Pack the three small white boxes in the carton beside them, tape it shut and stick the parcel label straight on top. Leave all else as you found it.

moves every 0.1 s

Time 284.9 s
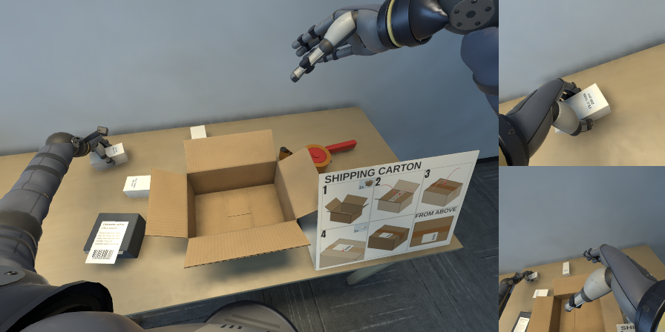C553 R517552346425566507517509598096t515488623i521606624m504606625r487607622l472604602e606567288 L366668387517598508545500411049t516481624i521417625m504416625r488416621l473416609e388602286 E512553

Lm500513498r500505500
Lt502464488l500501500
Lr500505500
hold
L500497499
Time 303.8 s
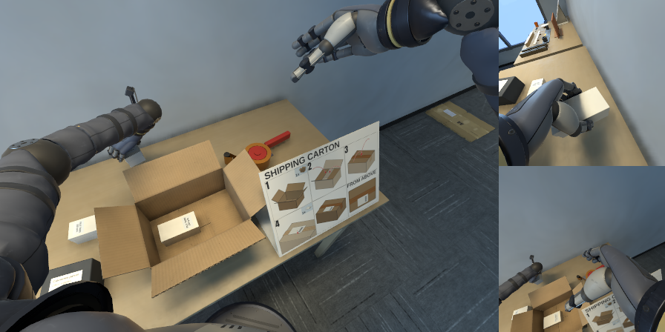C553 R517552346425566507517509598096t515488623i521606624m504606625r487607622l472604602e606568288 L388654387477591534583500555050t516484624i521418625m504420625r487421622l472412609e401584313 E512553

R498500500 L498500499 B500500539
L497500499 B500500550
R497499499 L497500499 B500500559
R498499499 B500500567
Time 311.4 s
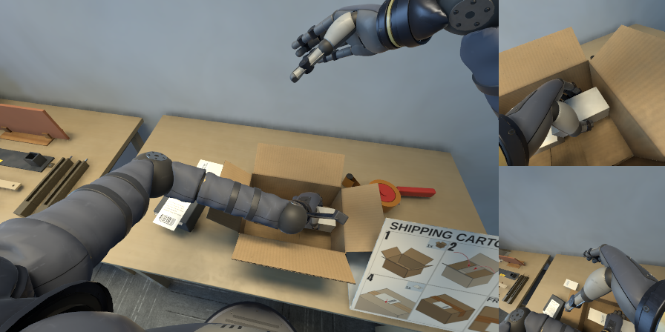C553 R517552346425566507517509598096t515488623i521606624m504606625r487607622l472604602e606568288 L548667325539592490476500403050t516483624i521418625m504420625r488420622l472413610e447598317 E512553

L500530500e504514490
L500523500e503511492
L500514499t502470493i499518498m500510498r500503499e502507495
L499506499t500490499i500506500m500504500r500501500e500503498
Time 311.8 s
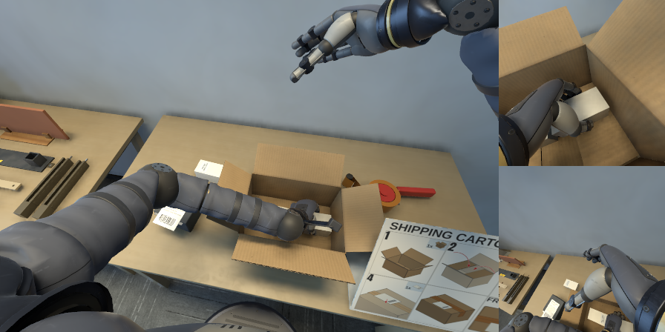C553 R517552346425566507517509598096t515488623i521606624m504606625r487607622l472604602e606567288 L548676324539592490476500403050t516484624i521418626m504420626r488420622l472413610e448603314 E512553

L499502500t500501500i500499500m500499500r500499500l500499500
Lt500502500i500498500m500498500r500498500l500498500
Lt500502500i500497500m500497500r500496500l500497499
L500499500t500502500i500496500m500496500r500495500l500496499
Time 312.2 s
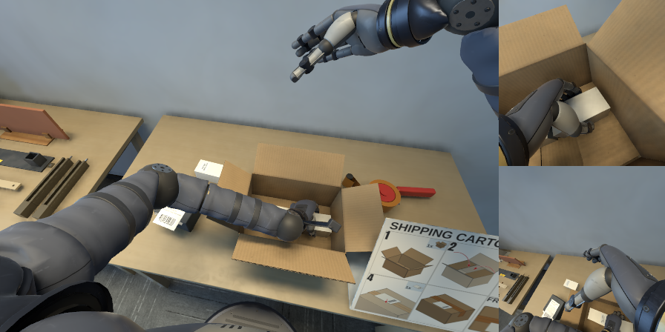C553 R517552346425566507517509598096t515488623i521606624m504606625r487607622l472604602e606567288 L548676325539592490476500403057t516488625i521415626m504417626r488417622l472411609e448603314 E512553

Lt499511499i500492500m500492500r500492500l500493497
Lt499509500i500495500m500495500r500495500l500491496
Lt499505500i500499500l500496498
Li500503500l500502501
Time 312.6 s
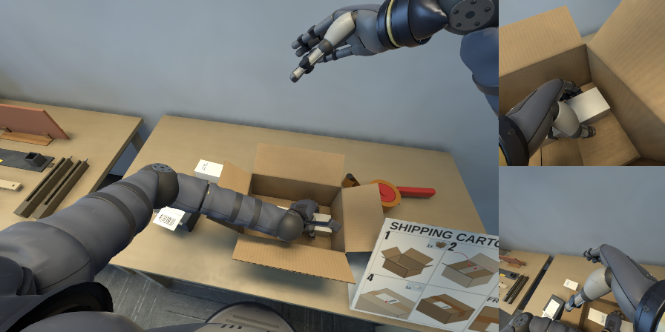C553 R517552346425566507517509598096t515488623i521606624m504606625r487607622l472604602e606567288 L548676325539592490476500403071t515496625i521410626m504411626r488411622l472403606e448603314 E512553

Lt500498500l500504502
Ll500504502
Ll500504501
hold
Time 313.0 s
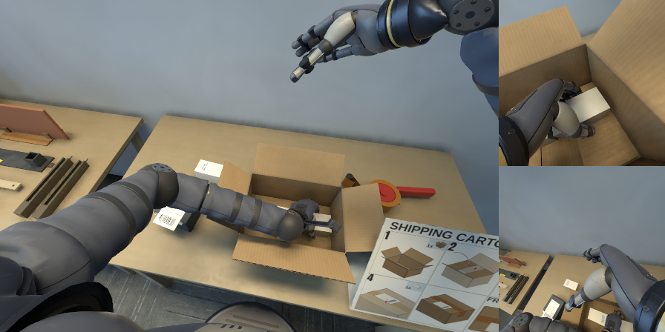C553 R517552346425566507517509598096t515488623i521606624m504606625r487607622l472604602e606567288 L548676325539592490476500403069t515495625i521412626m504411626r488411622l472409608e448603314 E512553

hold
R511511497498499500500t500503501i500498501m500499500r500497500l500498501
R522521495497499500500t500512503i500494502m500497500r500494500l500496502 L500497500
R528526494496499500500t500505501i500496501m500495500l500497502 L501480500
